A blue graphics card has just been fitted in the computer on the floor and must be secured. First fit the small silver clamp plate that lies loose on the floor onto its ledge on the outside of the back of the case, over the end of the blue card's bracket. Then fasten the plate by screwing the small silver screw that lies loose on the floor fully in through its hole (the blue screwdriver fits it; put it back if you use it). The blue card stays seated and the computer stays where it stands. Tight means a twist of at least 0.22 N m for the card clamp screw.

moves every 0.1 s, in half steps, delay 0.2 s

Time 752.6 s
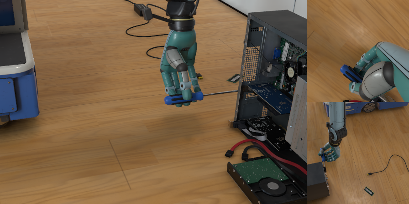C529 R522621479528565430473576559019t519538648i525575649m505573649r486570645l467571630e474462495

R504500500
R506500501
hold
hold
hold
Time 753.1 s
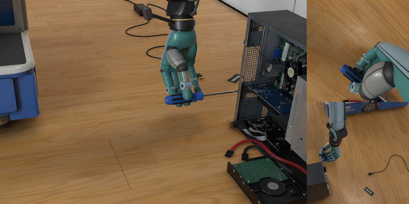C529 R522621479528565430472576559019t519538648i525575649m505573649r486570645l467571630e474462496

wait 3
R502500501
hold
Rt499514496m500496499r500497498
hold
hold
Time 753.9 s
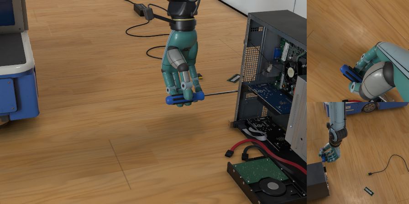C529 R523621479528565430472576559019t519538648i525575649m505573649r486570645l467571630e474463496

R500498500r500499499
R502498501
hold
Rt499513496r500499500
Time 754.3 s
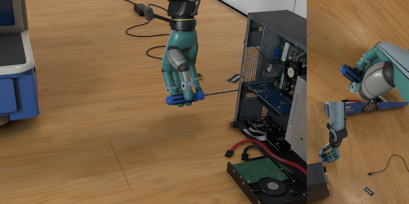C529 R523621479528565430472576559019t519538648i525575649m505573650r485570644l467571630e474463496

hold
Ri500494498
Rr500498499
hold
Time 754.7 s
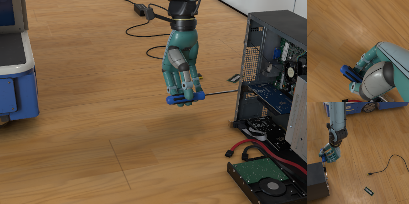C529 R523621480528565430472576559019t519538648i526575649m505574650r485571644l467571630e474463496

Ri500493498
Rt499514496i500492498
R500498500502500501500
R501498498514500504500
R500496496527500510500
R502494492538500511500
R502492492544500513500
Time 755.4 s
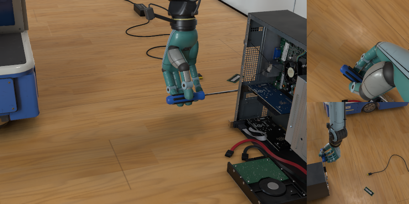C529 R523621480527568432472574561018t519538648i526575649m505574650r485571644l467571630e475461494

R504494490545500514500
R504494490547500515500
R505496491548500513500t499513496i499493498r500499500
R507496493548502513500
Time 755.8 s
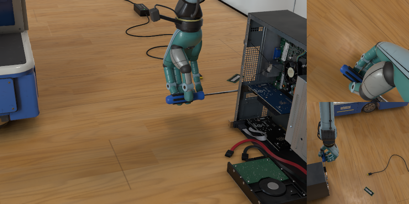C529 R523621479522582447467557575018t519538648i526575649m505574650r485571644l467571630e479458483

R508496495537502509500
R504498498525500506500
R503498499
hold
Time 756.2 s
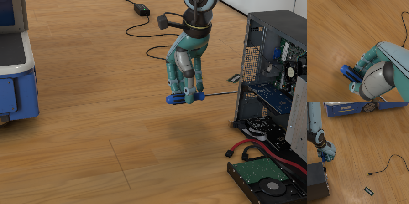C529 R523621479515593467464536586019t518538648i525575649m505574650r485571644l467571630e478461474

hold
hold
R496498500
R492498498
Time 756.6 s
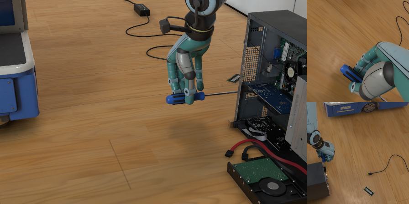C529 R523621479515594470464533587019t518538648i525575649m505574650r485571644l467571630e478461473

hold
R492500498
hold
hold
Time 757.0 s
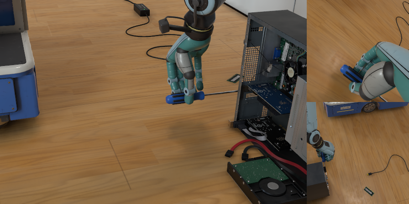C529 R522621479515594470464533587019t518538648i525575649m505574650r485571644l467571630e478460472

hold
hold
R502500501m500495497r501498499
R503502502
hold
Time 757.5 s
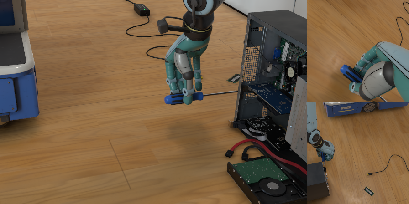C529 R522621478515594470464533587019t518538648i525575649m505574650r485571644l467571630e478460472

Rt499515496i500492498
Rt499516495i500491497m500494498
hold
Rr500499500
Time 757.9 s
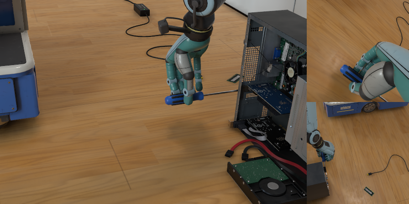C529 R522621479515594470464533587018t518538648i526575649m504574649r486571644l467571630e478461473

Rt500516495i499492498
hold
R503498499
hold
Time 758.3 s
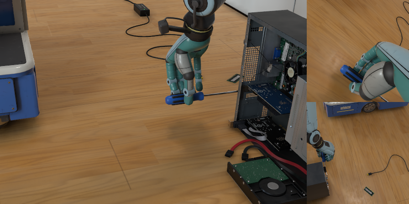C529 R522621479515594470464533587018t518538648i525575649m504574649r486571644l467571630e478461473

hold
hold
R503500499
Rt500515496m501495498
hold
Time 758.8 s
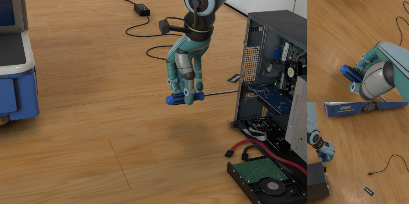C529 R523621479515594470464533587018t518538648i525575649m504574649r486571644l467571630e478461473

hold
hold
R502498501t500513496i500493498
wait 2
R503498499
hold
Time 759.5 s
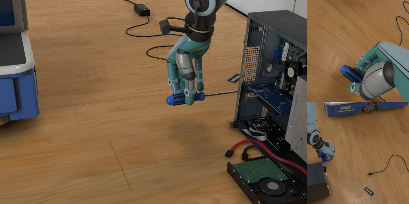C529 R523621479515594470463533587019t518538648i526575649m504574649r486571644l467571630e478461473

hold
R504498498514500504500
R503498495528500508500
R505496491539500512500
R506498490545502514500
R504498490548502513500
